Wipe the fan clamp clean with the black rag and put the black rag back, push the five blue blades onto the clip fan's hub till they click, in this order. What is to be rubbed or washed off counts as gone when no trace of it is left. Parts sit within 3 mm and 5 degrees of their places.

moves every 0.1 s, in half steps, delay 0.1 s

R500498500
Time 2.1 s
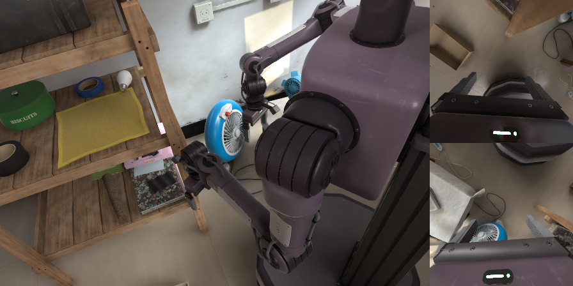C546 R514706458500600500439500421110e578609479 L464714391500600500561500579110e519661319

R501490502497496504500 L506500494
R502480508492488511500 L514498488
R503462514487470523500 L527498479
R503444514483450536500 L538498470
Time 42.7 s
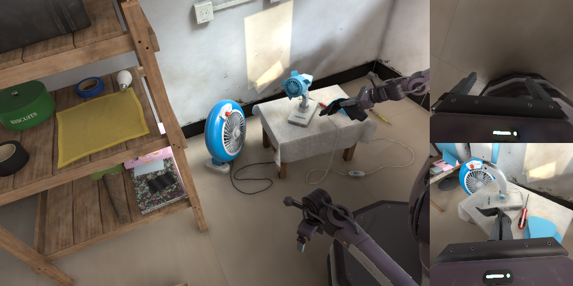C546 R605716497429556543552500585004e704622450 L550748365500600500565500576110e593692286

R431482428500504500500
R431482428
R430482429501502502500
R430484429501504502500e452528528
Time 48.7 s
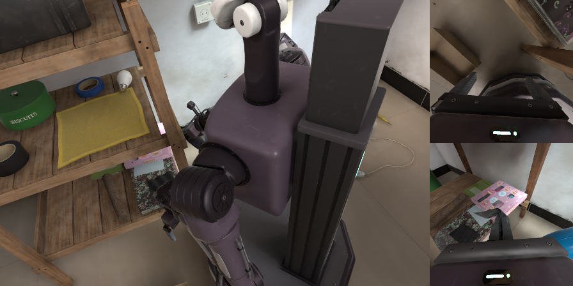C546 R433714477426556538546500589004e542642497 L437748383500600500553500585110e492691311

R442562531501500502500
R436546533
R425524534502502504500
R416510534503502505500
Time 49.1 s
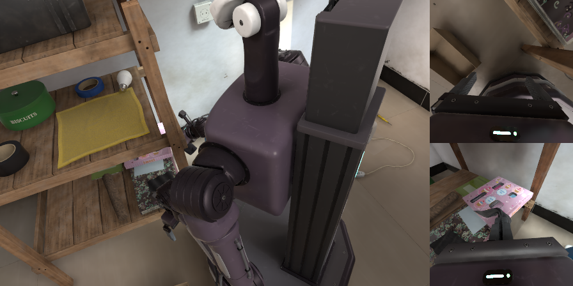C546 R418730485426555538546500589004e527651493 L437748383500600500553500585110e492691311

R409502533503502505500
R409498533505502504500
R410496535505504504500e427512467
R410496535503504505500e424510461
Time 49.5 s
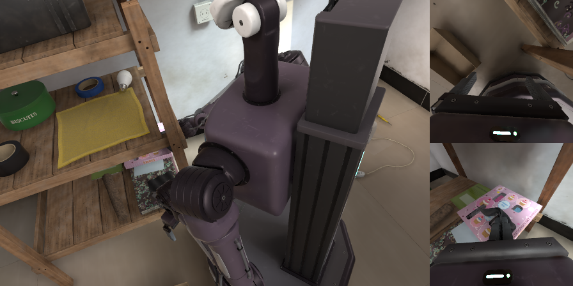C546 R400731492424552540547500588004e516655488 L437748383500600500553500585110e492691311

R417502531503502505500
R427510528503502505500
R450520520
R472532511
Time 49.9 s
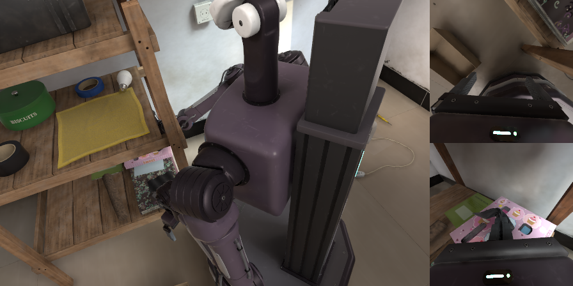C546 R382732499423548543549500587004e500658478 L437748383500600500553500585110e492691311

R486542508
R493542504501500502540
R498524501501500502540
R500506500502500499540
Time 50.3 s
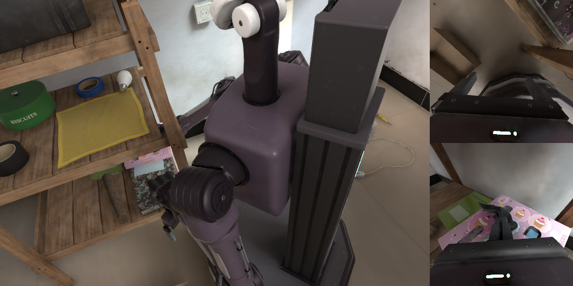C546 R377742501423547543549500587004e492664466 L437748383500600500553500585110e492691311

R501498502502500499540
R502498499500500500540
R502498499500500500540
hold
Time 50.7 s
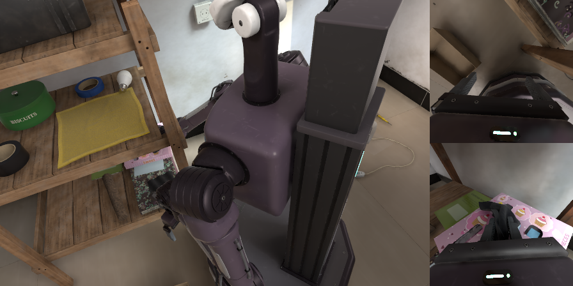C546 R377742501423547543549500587034e492664465 L437748383500600500553500585110e492691311

hold
hold
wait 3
R502496499
hold
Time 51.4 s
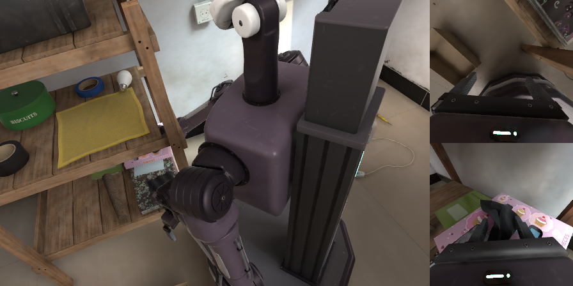C546 R377742501423547543549500587060e492664465 L437748383500600500553500585110e492691311

R502496499
hold
hold
R514474492
R528450485
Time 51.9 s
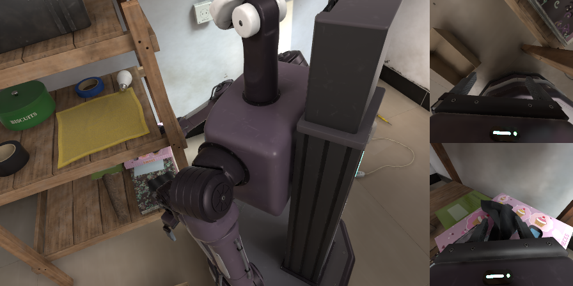C546 R378740500423547543549500587060e494662469 L437748383500600500553500585110e492691311

R547448481
R561462474
R575476471
R585490468
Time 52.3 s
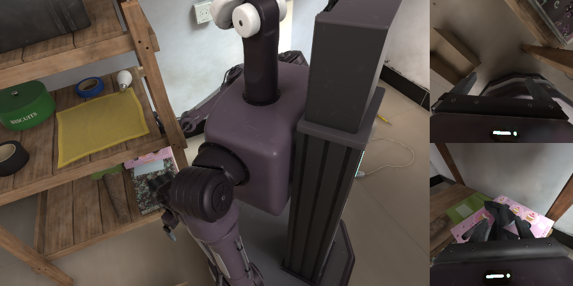C546 R391731495423547543549500587060e508657484 L437748383500600500553500585110e492691311

R591498467
R593498466
R593496466
R592496464
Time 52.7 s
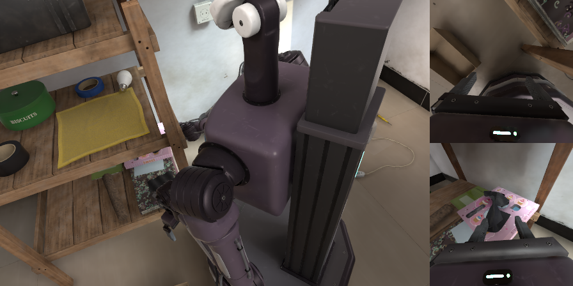C546 R411731488423547543549500587060e522654490 L437748383500600500553500585110e492691311

R591496462499500498500
R589496459497500495500e540484515
R585492451495502491500
R580488445494502489500
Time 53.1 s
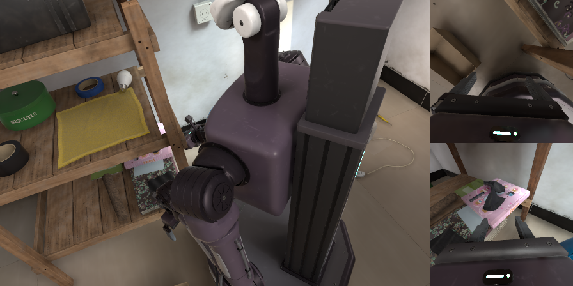C546 R431729478425551542549500587060e532651494 L437748383500600500553500585110e492692311

R579488441492500486500
R579486441491500484500
R579486441492502486500
R579486441492502486500
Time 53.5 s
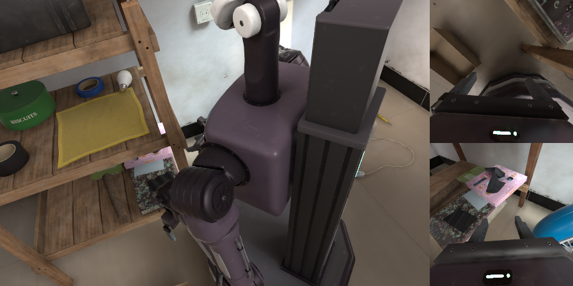C546 R449726465432562539550500587060e540649495 L437748383500600500553500585110e492692311

R578486439491502484500e512496501
R578488442491502484500e505504497
R551492461494500489500e504510495
Re503508496
